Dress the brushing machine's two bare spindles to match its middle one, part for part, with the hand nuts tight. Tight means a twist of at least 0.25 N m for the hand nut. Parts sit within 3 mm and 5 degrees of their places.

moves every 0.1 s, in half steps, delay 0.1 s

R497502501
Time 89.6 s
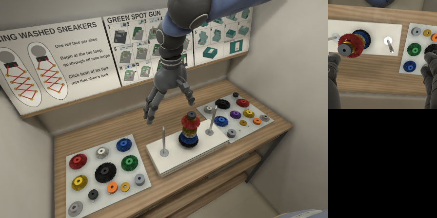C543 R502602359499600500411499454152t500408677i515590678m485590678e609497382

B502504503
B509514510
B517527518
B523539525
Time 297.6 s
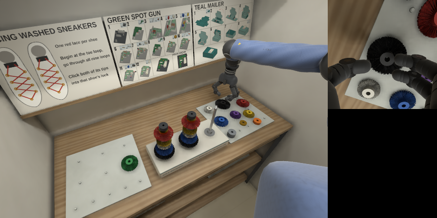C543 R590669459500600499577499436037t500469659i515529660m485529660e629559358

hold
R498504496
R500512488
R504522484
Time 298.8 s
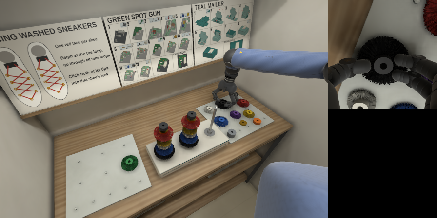C543 R591680456500600501577500436037t500469658i515529660m485528660e635564358

R498502499m500501500
hold
Rt500507500i500495500m500495500
Rt500506500
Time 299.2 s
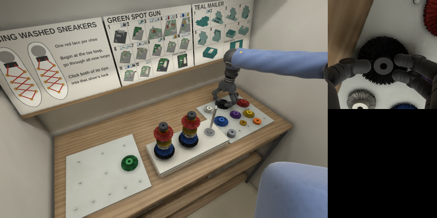C543 R591680456500600501577500436037t500469658i515529660m485529660e635564358

hold
Rt500502500i500495500m500495500
Ri500495500m500500501
Rt500502500i500495500m500501500
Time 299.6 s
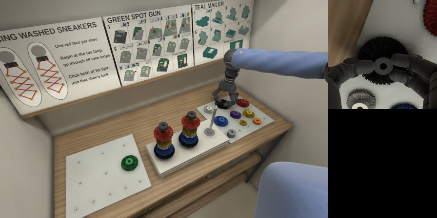C543 R591680456500600501577500436025t500475658i515523660m485523660e635564358

Rt500498500i500501500m500499500
Rt500501499i500499499m500497499
Rt500503498i500497498m500495498
Rt500505498i500496498m500495498
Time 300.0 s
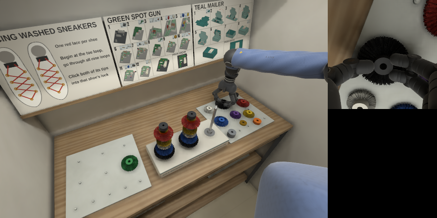C543 R591680456500600501577500436025t500475658i515522660m485522659e635564358

Rm500496499
Rt500505499i500495499m500495499
hold
hold
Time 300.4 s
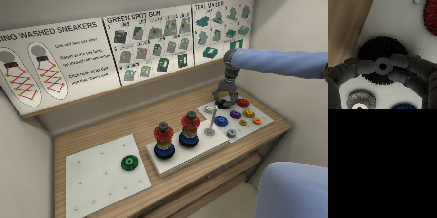C543 R591680456500600501577500436023t500476658i515521660m485522659e635564358

Rt500505498i500495498
R498496499m500495498
R497480498
R495458493
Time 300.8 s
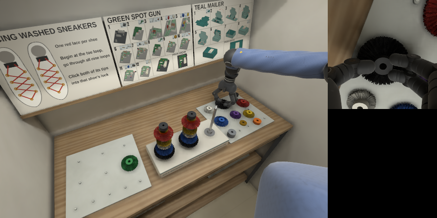C543 R591679456500600501577500436022t500476658i515521660m485521660e635564358

R490434485
R486420476
R478412465
R473410457
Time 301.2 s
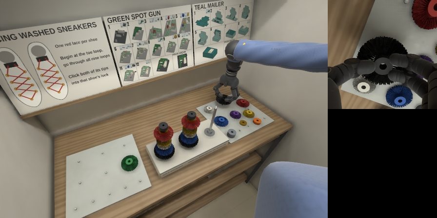C543 R589665452500600501576501436022t500476658i515521660m485521660e636557354

R468414450497502501500
R465418444e502446460
R464422438
R461426434
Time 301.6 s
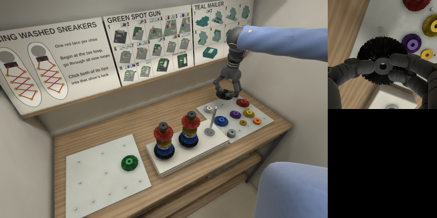C543 R583647441500600501576501435022t500476658i515521660m485521660e637545346

R459430433e502446455
R459434431498502499500e491434447
R454438426e494438446
R454442423e502454451
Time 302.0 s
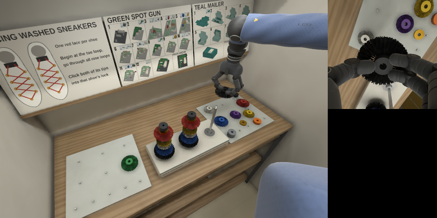C543 R575632426500600501575501434022t500476658i515521660m485521660e637532336

R455448422e508464457
R451454420e497452448
R449462416e495450444
R448470413e503464454
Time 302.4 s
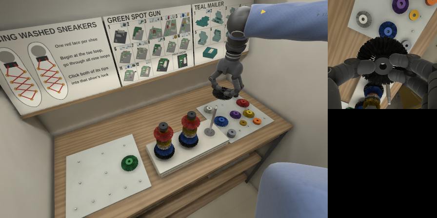C543 R566621409501600501575500434022t500476658i515521660m485521660e637522325

R450482417497502501500e513482468
R454492426e516490479
R463502440e514496487
R473506459e513500493
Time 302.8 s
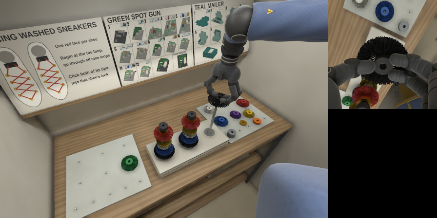C543 R556618392501600501575500434022t500476658i515521660m485521660e638516317

R486506480e509504496
hold
hold
hold
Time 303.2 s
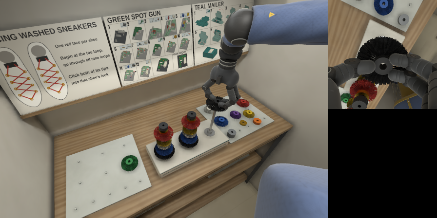C543 R554618388500600501575500434022t500476658i515521660m485521660e639516317

hold
hold
R497502501
hold
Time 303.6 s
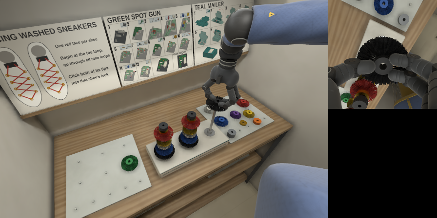C543 R554618388500600500575500434022t500476658i515521660m485521660e639516317

hold
R497504501
R496506502498500496500
R497514501
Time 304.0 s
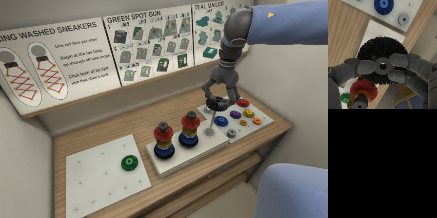C543 R554619388501600500575500434022t500476658i515521660m485521660e639516317

R496522500
R498530499
R498536499497500501500
R499542502485500506500
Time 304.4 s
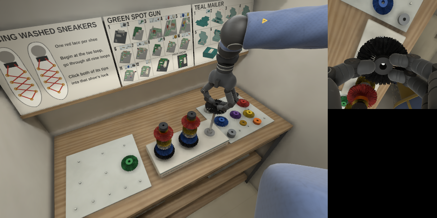C543 R554624388502600499575498434022t500476658i515521660m485521660e637518320

R499546502473500512500
R498554503466500515500
R496558502465500517500e512554553
R497558501463500516500e506556554
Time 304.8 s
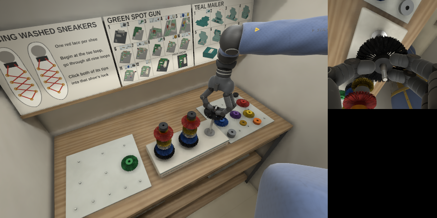C543 R554634388494597479575491435022t500477658i515521660m485521660e640527329

R497558501466500515500e504558553
R496562500479500509500
R497562498
R497574498
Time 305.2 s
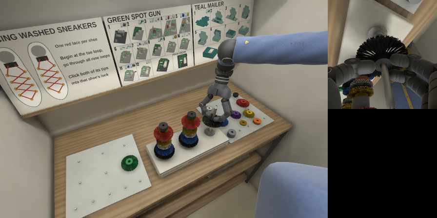C543 R554647388486591460576484437022t500477658i515522660m485521660e640538339

R497582498
R497564498
R497536498i500492498m500498500
R498514496
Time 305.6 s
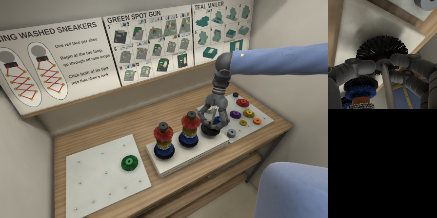C543 R554661388486590460576484437020t500477658i515522660m485517658e642547345

hold
hold
R497500498t500503499i500495498
R497498498t500501500i500498500
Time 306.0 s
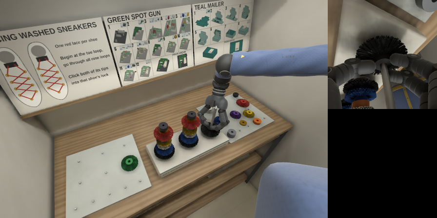C543 R554662388486591460576484437019t500477658i515522660m485516658e643548346

Rt500499500i500501500m500501500
Rt500498500i500502500m500503500
Rt500496500i500504500m500504500
R497498498t500495500i500505500m500505500
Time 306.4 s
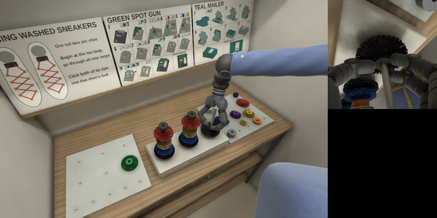C543 R554662388486591460576484437022t500476658i515523661m485518658e643548346

Rt500494500i500506500m500509501
Rm500509501
Rm500507501
R499498497
